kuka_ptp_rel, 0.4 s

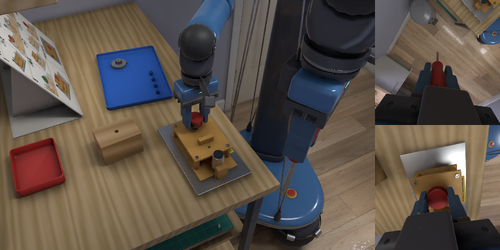R joints -6 0 100 0 -100 139, 434 -182 88, 1 0 -100, -72 69 -1, 38. L joints -15 55 61 0 -112 -90, 694 51 363, 7 -2 -100, -96 26 -7, 27. Torso joints 841. Base. Camera 1045 14 723, -66 -23 -72, -34 94 0

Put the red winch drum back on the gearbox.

R: PTP_REL {A1 -0.24, A2 -0.39, A3 0.40, A4 -0.01, A5 0.03, A6 0.23}
R: GRIP(0.0)
L: PTP_REL {A1 0.00, A2 -0.14, A3 0.34, A4 0.00, A5 -0.16, A6 0.00}
L: GRIP(0.3)
